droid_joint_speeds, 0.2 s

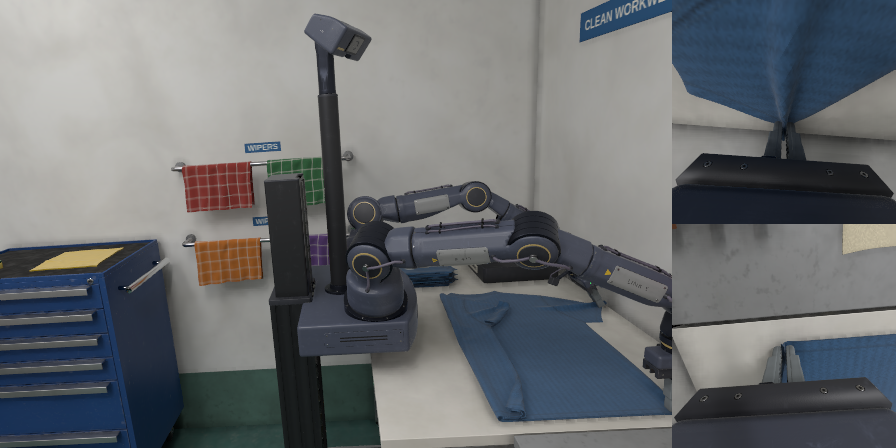R joints 20 75 8 36 -30 65 -97, 649 -377 814, 0 -1 -100, -100 0 0, 6. L joints -7 84 -12 39 -20 30 18, 773 129 817, 50 0 -86, 0 100 0, 6. Torso joints 575. Base. Camera 10 -1197 1420, -3 97 -22, 100 2 -7

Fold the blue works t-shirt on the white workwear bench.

[0.01, -0.05, -0.01, 0.11, -0.01, -0.05, 0.02, 0.99, -0.01, -0.01, -0.02, 0.04, -0.01, -0.05, 0.03, 0.99, 0.000, 0.000, 0.000, 0.00]
